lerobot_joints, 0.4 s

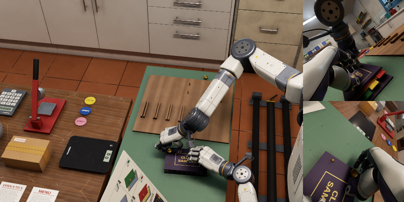R joints 83 50 -112 108 36 -52 79, 554 -205 26, 0 -1 -100, 100 8 0, 13, tips 17 27 107, 18 67 108, 6 44 74, -10 40 65, -22 39 59. L joints 17 4 -72 101 -52 -53 67, 444 -180 50, 63 -30 -71, -64 31 -70, 15, tips 15 -33 124, 21 -62 126, 4 -62 125, -12 -63 122, -28 -65 109. Torso joints 689. Base. Camera 378 761 1304, 17 -69 -71, -98 -20 -4
{"right_j1.pos": 83.2, "right_j2.pos": 50.2, "right_j3.pos": -111.9, "right_j4.pos": 108.5, "right_j5.pos": 35.9, "right_j6.pos": -52.1, "right_j7.pos": 79.1, "right_grip.pos": 14, "right_thumb_x.pos": 17.0, "right_thumb_y.pos": 26.9, "right_thumb_z.pos": 106.9, "right_index_x.pos": 17.7, "right_index_y.pos": 66.8, "right_index_z.pos": 107.7, "right_middle_x.pos": 6.2, "right_middle_y.pos": 43.9, "right_middle_z.pos": 73.8, "right_ring_x.pos": -9.6, "right_ring_y.pos": 39.9, "right_ring_z.pos": 64.9, "right_little_x.pos": -21.7, "right_little_y.pos": 38.9, "right_little_z.pos": 59.2, "left_j1.pos": 16.9, "left_j2.pos": 4.1, "left_j3.pos": -72.0, "left_j4.pos": 101.4, "left_j5.pos": -51.7, "left_j6.pos": -53.1, "left_j7.pos": 67.5, "left_grip.pos": 15, "left_thumb_x.pos": 15.2, "left_thumb_y.pos": -32.6, "left_thumb_z.pos": 123.6, "left_index_x.pos": 21.0, "left_index_y.pos": -62.4, "left_index_z.pos": 125.8, "left_middle_x.pos": 4.1, "left_middle_y.pos": -61.9, "left_middle_z.pos": 125.3, "left_ring_x.pos": -12.5, "left_ring_y.pos": -63.1, "left_ring_z.pos": 121.7, "left_little_x.pos": -27.5, "left_little_y.pos": -64.6, "left_little_z.pos": 109.2, "t1.pos": 688.7, "forward.pos": 0.0, "left.pos": 0.0, "turn_left.pos": 0.0}

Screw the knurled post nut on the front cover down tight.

{"right_j1.pos": 83.7, "right_j2.pos": 50.8, "right_j3.pos": -112.4, "right_j4.pos": 107.7, "right_j5.pos": 37.5, "right_j6.pos": -48.8, "right_j7.pos": 75.1, "right_grip.pos": 14, "right_thumb_x.pos": 17.0, "right_thumb_y.pos": 27.0, "right_thumb_z.pos": 106.9, "right_index_x.pos": 17.7, "right_index_y.pos": 66.8, "right_index_z.pos": 107.7, "right_middle_x.pos": 6.2, "right_middle_y.pos": 43.7, "right_middle_z.pos": 73.2, "right_ring_x.pos": -9.6, "right_ring_y.pos": 40.1, "right_ring_z.pos": 65.5, "right_little_x.pos": -21.6, "right_little_y.pos": 39.0, "right_little_z.pos": 59.3, "left_j1.pos": 16.8, "left_j2.pos": 4.1, "left_j3.pos": -72.1, "left_j4.pos": 99.9, "left_j5.pos": -51.9, "left_j6.pos": -52.8, "left_j7.pos": 68.2, "left_grip.pos": 42, "left_thumb_x.pos": 13.2, "left_thumb_y.pos": -7.6, "left_thumb_z.pos": 125.6, "left_index_x.pos": 21.0, "left_index_y.pos": -62.6, "left_index_z.pos": 125.9, "left_middle_x.pos": 4.1, "left_middle_y.pos": -61.9, "left_middle_z.pos": 125.3, "left_ring_x.pos": -12.5, "left_ring_y.pos": -63.7, "left_ring_z.pos": 121.8, "left_little_x.pos": -27.5, "left_little_y.pos": -64.5, "left_little_z.pos": 109.3, "t1.pos": 688.0, "forward.pos": 0.0, "left.pos": 0.0, "turn_left.pos": 0.0}
